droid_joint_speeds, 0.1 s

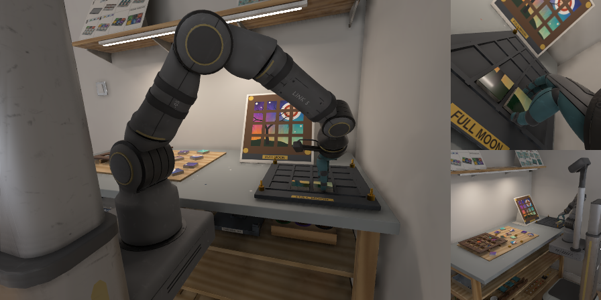R joints 98 31 40 102 22 39 -81, 337 -360 32, 0 0 -100, 100 1 0, 43, tips 13 11 104, 17 67 105, 3 67 105. Torso joints 435. Base. Camera -298 -327 273, 91 36 -22, 35 -93 -6

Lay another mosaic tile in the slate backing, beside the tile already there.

[0.00, 0.00, 0.00, 0.00, 0.00, 0.00, 0.00, 0.64, -0.003, -0.050, 0.010, 0.001, 0.031, 0.005, -0.002, 0.024, 0.003, 0.000, 0.000, 0.000, 0.00]
